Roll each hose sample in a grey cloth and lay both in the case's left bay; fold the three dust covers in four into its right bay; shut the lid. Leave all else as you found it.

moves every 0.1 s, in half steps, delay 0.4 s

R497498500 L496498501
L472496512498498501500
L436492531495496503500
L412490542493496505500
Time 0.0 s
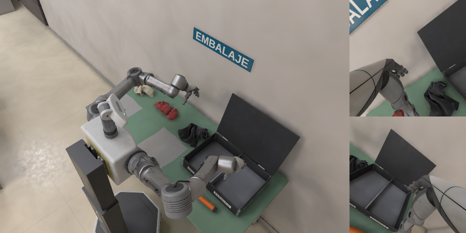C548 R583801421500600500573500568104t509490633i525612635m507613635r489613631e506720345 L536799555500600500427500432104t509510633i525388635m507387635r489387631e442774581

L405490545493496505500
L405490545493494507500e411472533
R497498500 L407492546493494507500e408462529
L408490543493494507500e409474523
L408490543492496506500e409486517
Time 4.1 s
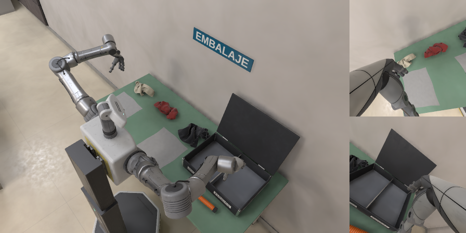C548 R581802420499600499573501568104t509490633i525612635m507613635r489613631e501720340 L404788614477590464452457423104t509510633i525388635m507387635r489387631e326744560

B457500501
B471500501
B487500500
hold
hold
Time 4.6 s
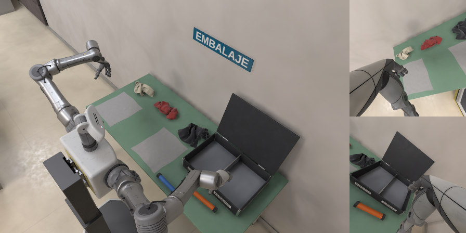C548 R558801399500600500573500568104t509490633i525612635m507613635r489613631e482720322 L381787593478591465452458423104t509510633i525388635m507387635r489387631e306745543

hold
hold
hold
hold
hold
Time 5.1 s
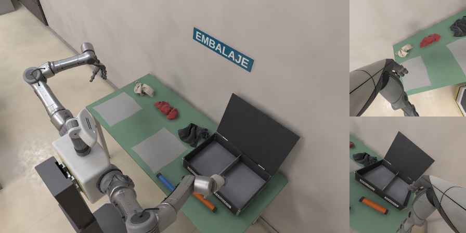C548 R556802397500600500573500568104t509490633i525612635m507613635r489613631e479720320 L379788591478591464452458423104t509510633i525388635m507387635r489387631e304745540

hold
hold
hold
R495500496
R496510498498498501500
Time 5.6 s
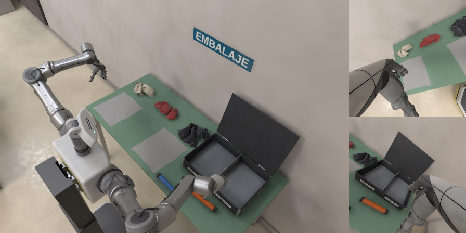C548 R555801396500600500573500568104t509490633i525612635m507613635r489613631e479720319 L378787590478591464452458423104t509510633i525388635m507387635r489387631e304745540

R497528502495496503500
R496546508490496507500e540528498
R493560510489494508500e552542497
R488574514487490509500e559548500
R483586514485490510500e567558504
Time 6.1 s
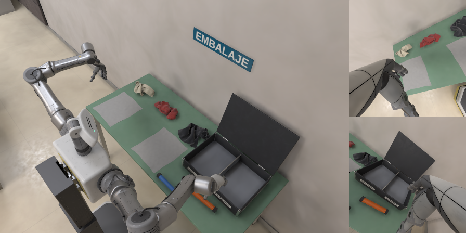C548 R555803396499600499572502569104t509490633i525612635m507613635r489613631e481721320 L378787591478591464452458423104t509510633i525388635m507387635r489387631e304744540

R479596519484488509500e574572504
R474602526484488509500
R469606532485488506500
R462608537486486505500
R457608543488486501500
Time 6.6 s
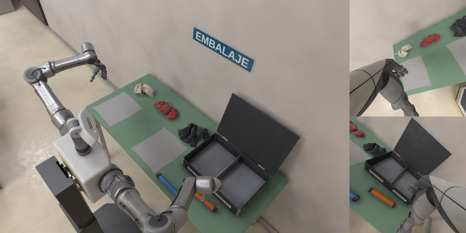C548 R552823400491599486566517573104t509490633i525612635m507613635r489613631e498736320 L378788591478591464452458423104t509510633i525388635m507387635r489387631e304744540

R449604549492490499500
R442596553495492496500
R438588561501492494500e532644531
R433578565505496494500e519650533
R431566566509500491500e504648534
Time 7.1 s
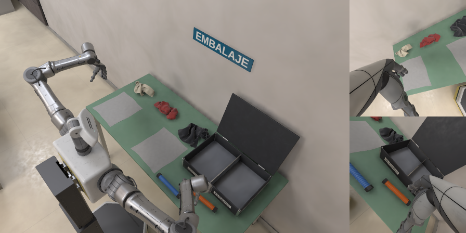C548 R542853410489595471556530577104t509490633i525612635m507613635r489613631e517767325 L378788591478591464452458423104t509510633i525388635m507387635r489387631e304744540

R430552567511502492500e492644540
R430538567514506492500e483634542
R432528563516510491500e474624543
R437516557517512493500e464612540
R443506550518514495500e461598538
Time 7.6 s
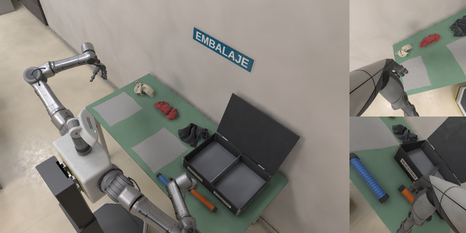C548 R525875427495596474555525580104t509490633i525612635m506613635r489613631e520806334 L378788591478591464452458423104t509510633i525388635m507387635r489387631e304744540

R448502541517514496500e459586536
R455498534515514497500e461572532
R462494527513514498500e465558527
R472494520512512499500e471544521
R480494514509508499500e477532516
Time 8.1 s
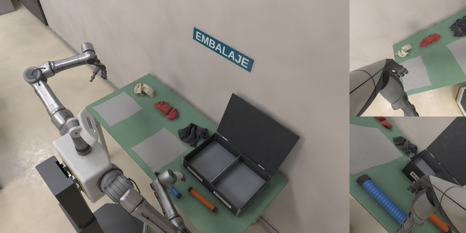C548 R508880444499599489565509575104t509490633i525612635m506613635r489613631e511835345 L378788591478591464452458423104t509510633i525388635m507387635r489387631e304744540

R487496506504504499500
hold
hold
R500498497
hold
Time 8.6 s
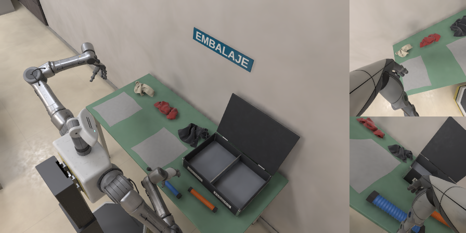C548 R500879451500600500573500569104t509490633i525612635m507613635r489613631e504847350 L378788591478591464452458423104t509510633i525388635m507387635r489387631e304744540

R499500498t500502501i500498501m500498500r500498500 L506506491502502499500t500498501i500502501m500502500r500502500
R498508497t501505501i500494501m500494500r500494500 L528532478507508495500t501494501i500506501m500506500r500506500
R498514494t501509501i500491501m500491500r500491500 L549556465511512492500t501491501i500509501m500509500r500509500
R499514491t502510500i500492499m500489500r500489500 L557564460512512489500t502490500i500508499m500511500r500511500
R499514491t502510500m500489500r500489500 L557566460512514489500t502490500i500503498m500511500r500511500
R498514494t501509500m500489500r500489500 L557566460512514489500t502491500m500510500r500505500
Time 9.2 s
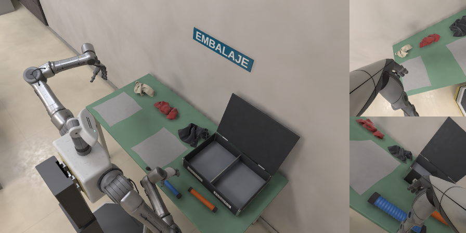C548 R499880451500600500573500568101t509492634i525609636m506611635r489611631e503847350 L380791589478592467450460423101t509508634i525391636m506390635r489389631e303744540

R497514495t502509500i500498499m500489500r500490500 L557566460511514487500t501497500i500502499m500505500r500505500
R497514495t501504500i500494500m500495500r500495500 L557568460511514487500t501497500i500504500m500503500r500504500
R498514494t500503500m500496500r500496500 L557566460512514489500i500505500
R498514494t500503500i500495500 L557566460512514489500i500504500
R498516494501502502500i500495500 L554568459512512489500t500496500i500502500m500502500
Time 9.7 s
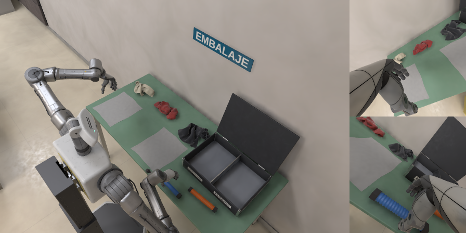C548 R499884450500600500573500568074t511507634i525600635m506594635r489594631e501848348 L396810580483596480437474427075t511494634i525400635m506405635r489402631e304747542

R498516497t500504500i500497500m500498500 L546568460511510487500t500501500m500501500
R499518498t500499500i500499500m500499500 L538566461509510489500t500501500m500499500
R498520497t500499500i500499500m500501500r500501500 L534566459507508490500t500501500i500501500m500499500
R499520496t500499500i500498500m500501500r500501500 L537568459507508490500
R500518497t500501500r500501500 L537568459507508490500
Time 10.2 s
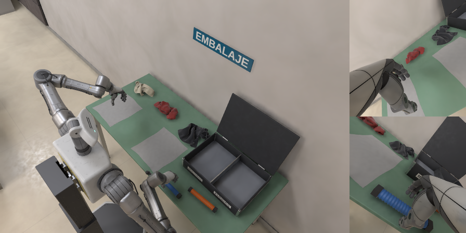C548 R498889449499600500574501568062t512512634i525591635m506590635r489590631e499848346 L412828570491599492427488433068t512491634i524405635m506407635r489406631e309759550

R499516498t500501500r500499500 L532558465507506490500e520574518
Rr500499500 L517530478
L503508490
hold
hold
